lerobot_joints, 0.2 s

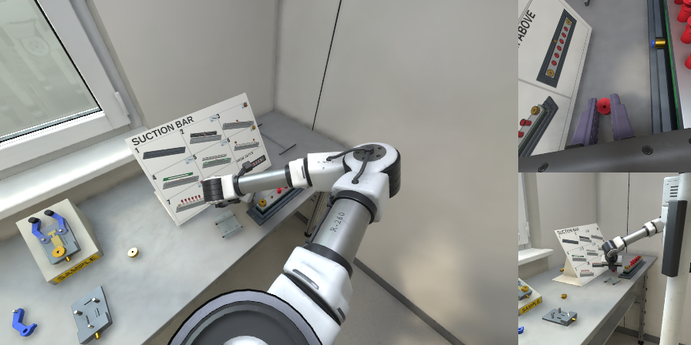R joints 52 98 -113 127 -138 90 123, 730 -59 23, 55 -46 -70, -65 -76 0, 16. Torso joints 606. Base. Head -9 46. Camera 250 -13 599, 69 -11 -72, -16 -99 0
{"j1.pos": 52.3, "j2.pos": 97.8, "j3.pos": -112.6, "j4.pos": 126.8, "j5.pos": -138.2, "j6.pos": 90.5, "j7.pos": 123.0, "grip.pos": 15, "t1.pos": 605.7, "forward.pos": 0.0, "left.pos": 0.0, "turn_left.pos": 0.0, "pan.pos": -9.1, "tilt.pos": 45.8}

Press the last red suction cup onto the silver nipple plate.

{"j1.pos": 53.6, "j2.pos": 99.6, "j3.pos": -109.7, "j4.pos": 128.2, "j5.pos": -135.4, "j6.pos": 91.4, "j7.pos": 122.0, "grip.pos": 0, "t1.pos": 605.7, "forward.pos": 0.0, "left.pos": 0.0, "turn_left.pos": 0.0, "pan.pos": -9.0, "tilt.pos": 45.8}
